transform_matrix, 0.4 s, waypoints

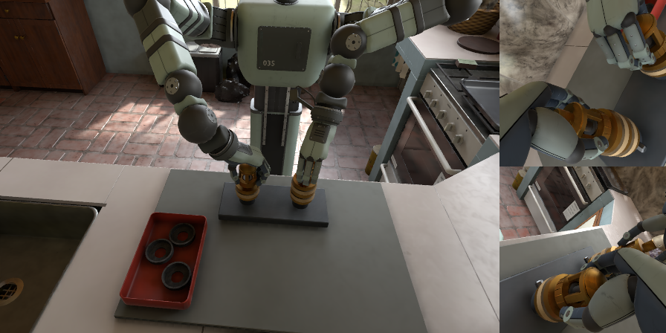R 503 -69 109, 0 0 -100, -35 94 0, 35, tips 10 17 104, 17 65 105, 3 64 105, -11 60 102. L 500 62 137, 0 1 -100, -95 32 0, 35, tips 14 -18 104, 17 -65 105, 3 -64 106, -10 -59 102. Base. Camera 994 -29 610, -73 -5 -69, -8 100 1
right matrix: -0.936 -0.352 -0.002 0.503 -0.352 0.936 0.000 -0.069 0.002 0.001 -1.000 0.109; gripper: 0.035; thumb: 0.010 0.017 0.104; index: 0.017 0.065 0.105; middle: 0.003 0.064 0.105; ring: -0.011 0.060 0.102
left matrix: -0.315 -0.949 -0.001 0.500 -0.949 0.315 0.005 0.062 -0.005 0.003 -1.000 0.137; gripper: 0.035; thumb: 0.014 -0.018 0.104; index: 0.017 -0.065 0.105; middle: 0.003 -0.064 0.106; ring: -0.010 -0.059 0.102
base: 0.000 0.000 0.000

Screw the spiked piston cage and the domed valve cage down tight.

right matrix: -0.856 0.518 -0.002 0.500 0.518 0.856 -0.008 -0.069 -0.002 -0.008 -1.000 0.110; gripper: 0.020; thumb: 0.015 0.033 0.101; index: 0.017 0.054 0.103; middle: 0.003 0.060 0.104; ring: -0.011 0.061 0.102
left matrix: -0.940 -0.340 -0.002 0.500 -0.340 0.940 -0.001 0.065 0.003 0.000 -1.000 0.137; gripper: 0.020; thumb: 0.013 -0.033 0.101; index: 0.017 -0.057 0.104; middle: 0.003 -0.058 0.104
